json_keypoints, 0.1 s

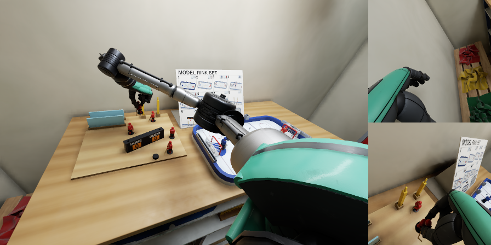R 625 -336 145, 18 0 -98, 2 -100 0, 3, tips 15 33 124, 16 57 125, 7 44 66, -10 41 58, -21 41 53. L 314 463 233, 0 0 -100, -100 0 0, 96, tips 15 12 123, 21 -106 124, 4 -106 125, -13 -107 122, -28 -104 102. Base. Head -46 29. Camera 126 -65 440, 54 -63 -56, -71 -70 10
{"right": {"points": [603.1, -336.8, 263.4, 624.6, -325.2, 145.4, 625.2, -347.7, 145.4], "thumb": [15.0, 33.2, 124.2], "index": [15.9, 57.4, 125.1], "middle": [6.7, 44.0, 65.9], "ring": [-9.7, 41.1, 58.2], "little": [-21.4, 40.6, 53.1]}, "left": {"points": [314.2, 462.8, 352.8, 256.1, 462.6, 232.8, 372.1, 462.5, 232.7], "thumb": [15.0, 12.0, 123.1], "index": [21.1, -105.7, 124.2], "middle": [4.0, -106.2, 125.3], "ring": [-12.5, -106.9, 121.5], "little": [-28.2, -104.4, 102.2]}, "base": [0.0, 0.0, 0.000], "head": [-0.799, 0.501]}

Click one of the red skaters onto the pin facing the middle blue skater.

{"right": {"points": [566.8, -384.2, 270.2, 588.1, -374.2, 152.1, 587.5, -394.2, 152.0], "thumb": [15.8, 45.1, 120.7], "index": [17.6, 45.9, 121.0], "middle": [6.7, 44.1, 63.3], "ring": [-9.7, 41.9, 56.5], "little": [-21.4, 41.5, 51.2]}, "left": {"points": [314.1, 462.9, 352.9, 256.1, 462.9, 232.9, 372.1, 462.8, 232.8]}, "base": [0.0, 0.1, 0.000], "head": [-0.796, 0.500]}
